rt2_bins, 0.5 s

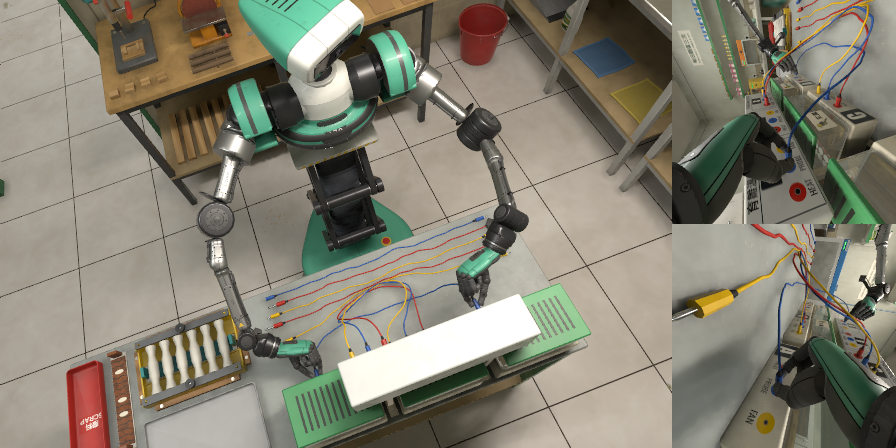R 655 -288 52, 81 20 -55, -24 97 0, 2, tips 15 34 124, 16 57 125, 7 45 63, -10 43 56, -22 42 51. L 672 160 241, 80 -17 -58, 20 98 -1, 1, tips 15 -36 124, 16 -59 126, 7 -45 63, -10 -43 56, -22 -42 51. Base. Camera 927 -149 1370, -46 4 -88, 33 94 -12

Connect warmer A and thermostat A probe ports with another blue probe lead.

0 131 128 128 128 128 128 255 128 129 127 129 125 127 128 128 128 128 128 128 128 128 128 131 128 128 128 128 128 255 128 128 128 128 129 128 128 128 128 128 128 128 128 128 129 128 128 128
